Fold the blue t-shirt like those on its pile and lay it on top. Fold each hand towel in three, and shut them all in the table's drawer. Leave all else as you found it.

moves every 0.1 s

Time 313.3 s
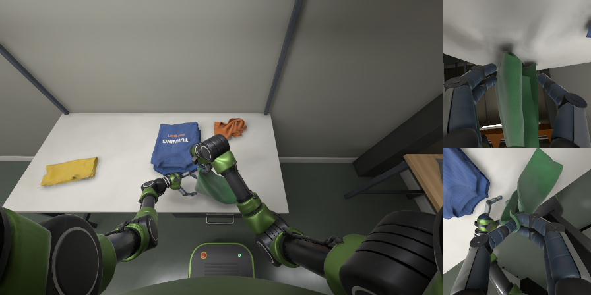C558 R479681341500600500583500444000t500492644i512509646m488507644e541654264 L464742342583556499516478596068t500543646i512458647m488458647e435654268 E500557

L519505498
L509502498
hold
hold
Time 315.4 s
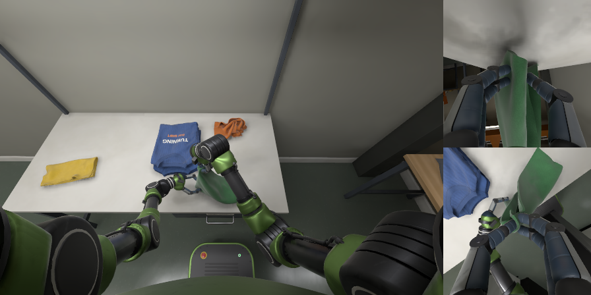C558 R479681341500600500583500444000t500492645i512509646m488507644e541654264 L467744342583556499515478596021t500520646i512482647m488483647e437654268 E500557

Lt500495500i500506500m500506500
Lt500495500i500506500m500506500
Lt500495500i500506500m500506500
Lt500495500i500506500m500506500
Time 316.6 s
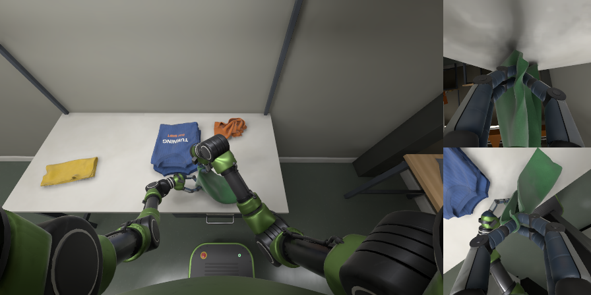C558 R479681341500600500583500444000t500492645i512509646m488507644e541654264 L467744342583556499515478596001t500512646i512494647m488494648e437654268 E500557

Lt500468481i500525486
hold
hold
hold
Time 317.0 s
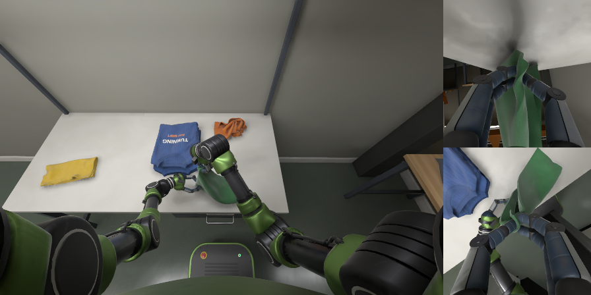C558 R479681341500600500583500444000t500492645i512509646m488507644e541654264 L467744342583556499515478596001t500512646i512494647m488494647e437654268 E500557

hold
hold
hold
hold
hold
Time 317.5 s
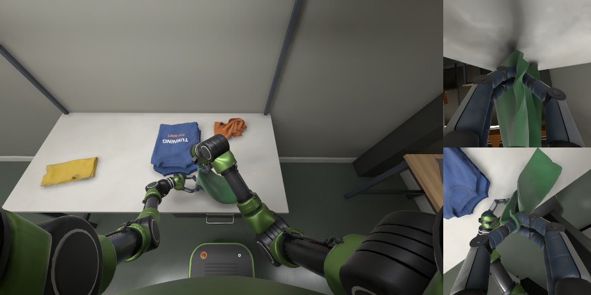C558 R479681341500600500583500444000t500492645i512509646m488507644e541654264 L467744342583556499515478596001t500512646i512494647m488494647e437654268 E500557

hold
hold
hold
hold
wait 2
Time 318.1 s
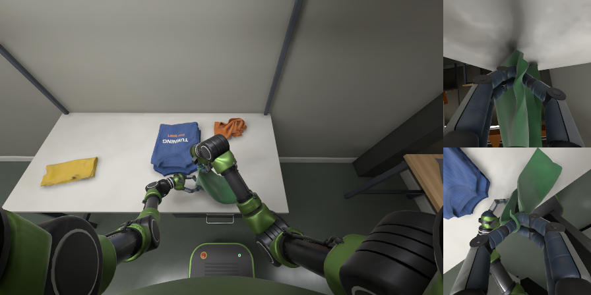C558 R479681341500600500583500444000t500492645i512508646m488507644e541654264 L467744342583556499515478596001t500512646i512494647m488494647e437654268 E500557

hold
hold
hold
hold
hold
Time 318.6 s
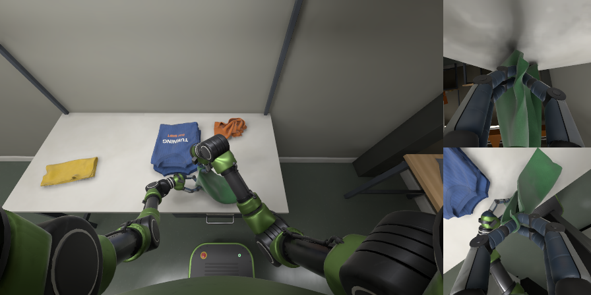C558 R479681341500600500583500444000t500492645i512508646m488507644e541654264 L467744342583556499515478596001t500512646i512494647m488494647e437654268 E500557

hold
hold
hold
hold
hold
hold
hold
hold
hold
hold
hold
hold
hold
hold
hold
hold
Lm500525486
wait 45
R502499499 L501498499
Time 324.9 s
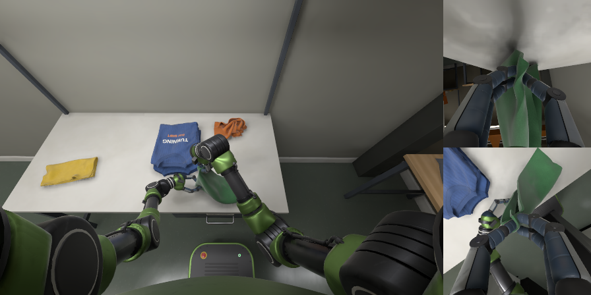C558 R479681341500600500583500444000t500492645i512508646m488506643e541654264 L467744342583556499515478596001t500512646i512494647m488494647e437654268 E500557

R509496499 L503495500501500502500
R518492499501501500500 L506489500502501504500
R530487500 L509480500504502507500
R540483501502501500500 L512473499505502509500
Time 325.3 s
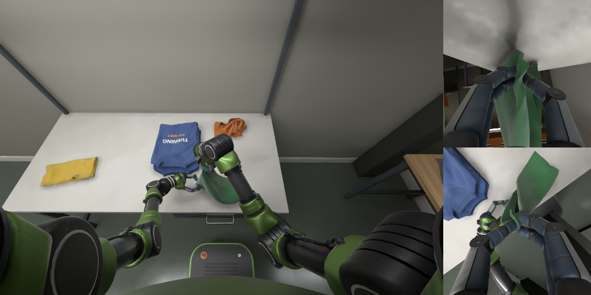C558 R483680341500600501582500443000t500492645i512508646m488506643e543655262 L468742342582558499517477596001t500512646i512494647m488494647e439655263 E500557

R546481502503501500500 L513467500506502510500
R548481503503502500500 L514464502506503510500
R548481505503502500500 L514462504506503511500
R547481506503502500500 L514461506507503511500
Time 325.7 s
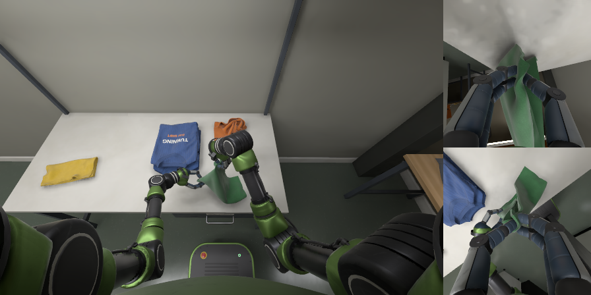C558 R497674342500600504581503442000t500492645i512508646m488506643e547656260 L472731343574567501523474594000t500512646i512494647m488494647e443657251 E500557

R547481508503502500500 L515459507507503512500
R546480509503502499500 L515457508508503512500
R545479510503502499500 L516454509508504513500
R544478512503502499500 L516453511508504513500
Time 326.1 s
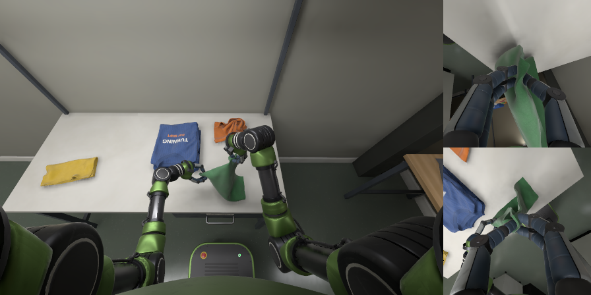C558 R513668345499600507580505440000t500492645i512508646m488506643e550656259 L476718346564577505530470590000t500512646i512494647m488494647e444657244 E500557

R541478513503503500500 L515452512508505514500
R539478515504503500500 L514452514508505514500
R535478518505503500500 L513452518508505513500
R532478521505504500500 L513454521508505512500
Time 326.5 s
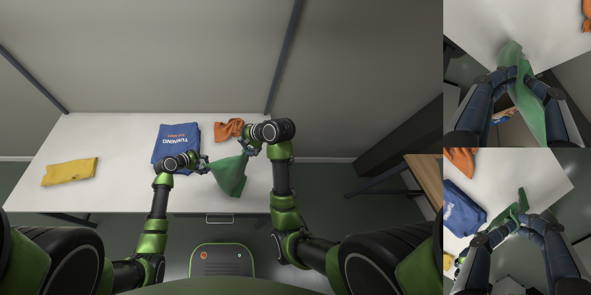C558 R527660350499599511578508438000t500492645i512508646m488506643e552655263 L481702351550586509540467585000t500511646i512494647m488494647e444657245 E500557

R529480524505504500500 L512456525507505512500
R526481527505504500500 L511457527507505512500
R524482529505503500500 L510459529507505512500
R522482531504503500500 L510460531506505511500
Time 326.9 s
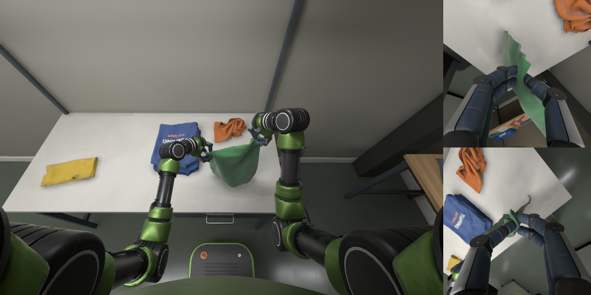C558 R538653360500598518575512435000t500492645i512507646m488506643e553654271 L485686361537592515551467579000t500511646i512494647m488494647e445657254 E500557

R520482532504503500500 L509461532506505511500
R518482533504503501500 L508462534506504511500
R516483534505504501500 L507463534506504511500
R514484534505503501500 L506465534506504510500
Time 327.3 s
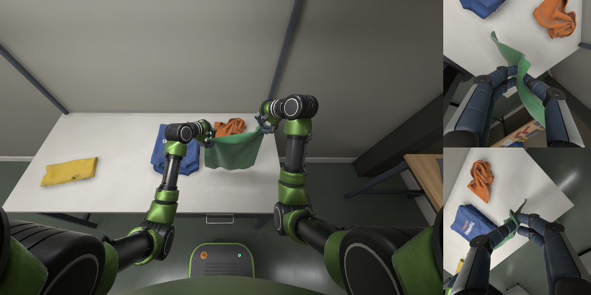C558 R544647372500598522572516433000t500492645i512507646m488506643e555650280 L488673372525595520559469574000t500511646i512494647m488495647e448654268 E500557

R511486529504503500500 L505470529505504509500
R508489522503502500500 L503476523504503507500
R504493513 L501485513
R502496505
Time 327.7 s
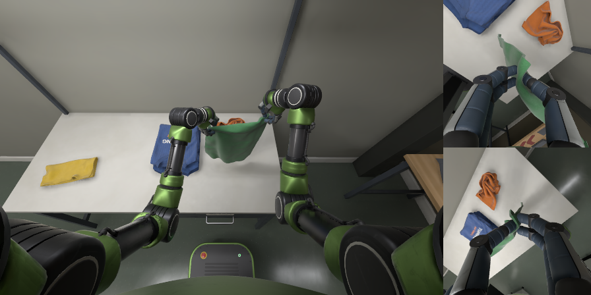C558 R547644380500597525570518431000t500492645i512507646m488506643e556647286 L489665381517596523565471570000t500511646i512494647m488495647e451651277 E500557

hold
L500498499501500500500
hold
L500499499
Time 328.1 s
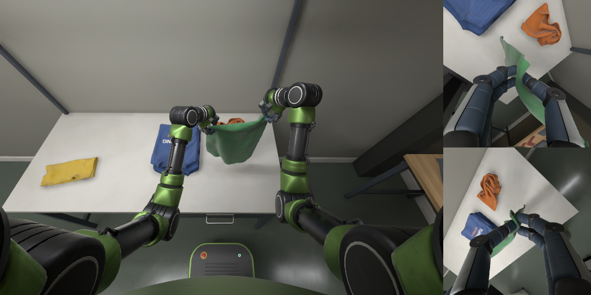C558 R548643381500597526570518431000t500492645i512507646m488506643e557647287 L489664382517596524565471570000t500511646i512494647m488495647e451651278 E500557

hold
hold
R498500499 L498500498
hold
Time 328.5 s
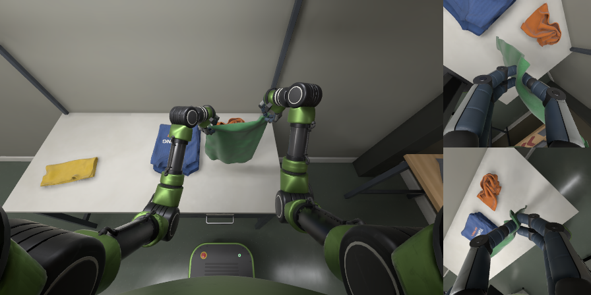C558 R548643381500597526570518431000t500492645i512508646m488506643e556647287 L489664381517596524565471570000t500511646i512494647m488495647e451651278 E500557

hold
hold
hold
hold
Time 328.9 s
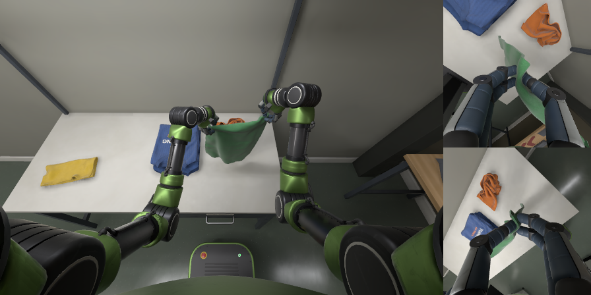C558 R547644381500597526570518431000t500492645i512508646m488506643e556647287 L488665381517596524565471570000t500511646i512494647m488495647e451651278 E500557

hold
L500499499
hold
hold
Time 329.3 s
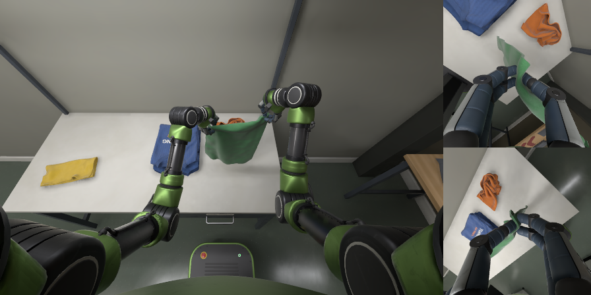C558 R547644381500597526570518431000t500492645i512508646m488506643e556647287 L488665381517596524565471570000t500511646i512494647m488495647e451651278 E500557

hold
hold
hold
hold
